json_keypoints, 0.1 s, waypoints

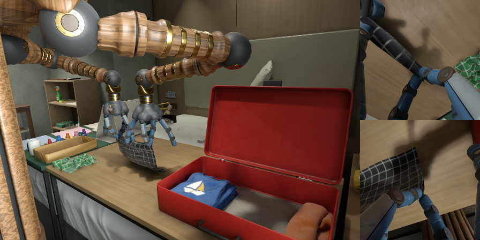R 485 -22 172, 0 0 -100, -92 -39 0, 0, tips 0 -8 179, 116 0 177, 0 11 179, -115 0 177. L 478 206 172, 0 0 -100, -100 0 0, 0, tips 0 10 180, 116 0 177, 0 -8 180, -116 0 177. Base. Camera -184 -768 502, 75 63 -23, 64 -77 -4
{"right": {"points": [484.6, -21.5, 292.1, 494.1, -18.0, 172.1, 475.6, -25.7, 172.0], "thumb": [0.0, -8.1, 179.5], "index": [115.8, -0.1, 176.8], "middle": [-0.1, 10.5, 179.2], "ring": [-115.0, 0.0, 176.7]}, "left": {"points": [478.0, 205.3, 291.8, 467.6, 205.6, 171.8, 487.6, 205.5, 171.8], "thumb": [0.0, 10.3, 179.5], "index": [115.9, 0.3, 177.2], "middle": [-0.5, -8.5, 179.6], "ring": [-116.0, 0.0, 176.6]}, "base": [0.0, 0.0, 0.000]}

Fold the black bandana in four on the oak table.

{"right": {"points": [474.4, -22.3, 314.2, 483.9, -18.3, 194.2, 465.4, -25.9, 194.2], "thumb": [0.0, 9.6, 168.6], "index": [116.0, -0.1, 176.8], "middle": [0.0, -13.8, 163.3], "ring": [-115.1, 0.0, 176.7]}, "left": {"points": [466.7, 204.9, 313.8, 458.4, 205.4, 193.6, 478.7, 204.9, 194.0], "thumb": [0.0, -7.2, 169.4], "index": [116.4, 0.3, 176.8], "middle": [0.5, 16.3, 163.5], "ring": [-116.0, 0.0, 176.2]}, "base": [0.1, 0.1, 0.000]}
